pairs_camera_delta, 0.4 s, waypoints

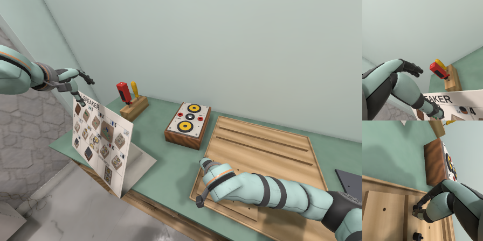R 112 201 496, 35 61 71, -37 -61 70, 2, tips 13 29 104, 13 49 106, 5 37 60. L -321 -97 433, 2 46 89, 5 88 -46, 81, tips 13 8 104, 18 -86 105, 3 -87 105. Base. Head 9 29. Camera 524, -3 -74 -67

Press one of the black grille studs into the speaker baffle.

R: position x=+0 y=-3 z=-4 grip=-2 thumb thumb_x=+0 thumb_y=+7 thumb_z=-2 index index_x=+1 index_y=-7 index_z=-2 middle middle_x=+0 middle_y=+0 middle_z=-4 | L: position x=+0 y=+0 z=+0 index index_x=+0 index_y=+0 index_z=+0 middle middle_x=+0 middle_y=+1 middle_z=+0 | base forward=+0 left=+0 turn_left=+0.0
